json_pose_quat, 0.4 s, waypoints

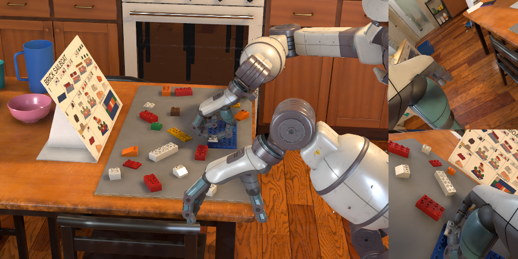R 669 -108 35, 1 0 -100, 100 0 1, 13, tips 24 34 134, 26 80 135, 8 56 79. L 621 594 229, 0 0 -100, -100 0 0, 119, tips 21 13 152, 30 -130 154, 6 -130 154. Base. Camera 632 1672 969, 5 -89 -45, -100 -6 1
{"right": {"position": [0.669, -0.108, 0.035], "rotation": [0.002, 0.708, 0.707, 0.005], "gripper": 0.013, "thumb": [0.024, 0.034, 0.134], "index": [0.026, 0.080, 0.135], "middle": [0.008, 0.056, 0.079]}, "left": {"position": [0.621, 0.594, 0.229], "rotation": [0.000, 0.707, -0.707, 0.000], "gripper": 0.119, "thumb": [0.021, 0.013, 0.152], "index": [0.030, -0.130, 0.154], "middle": [0.006, -0.130, 0.154]}, "base": [0.000, 0.000, 0.000]}

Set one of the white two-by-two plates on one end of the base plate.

{"right": {"position": [0.671, -0.107, 0.025], "rotation": [-0.031, 0.715, 0.698, 0.026], "gripper": 0.000, "thumb": [0.025, 0.042, 0.131], "index": [0.027, 0.073, 0.132]}}
